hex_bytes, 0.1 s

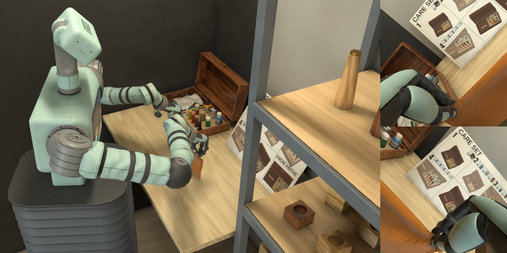R 44 1063 1290, 6 100 4, 89 -7 45, 0, tips 12 29 104, 18 39 105, 3 37 105. L -54 1062 1482, 7 100 4, -89 8 -45, 0, tips 13 -32 105, 18 -42 105, 7 -42 105. Base. Camera 1218, 0 59 81, 100 0 0

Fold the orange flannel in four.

78C8357FC800800800FFF80080080080080080080080080087C7DD808821803800FEF800800800800800800800800800800800800
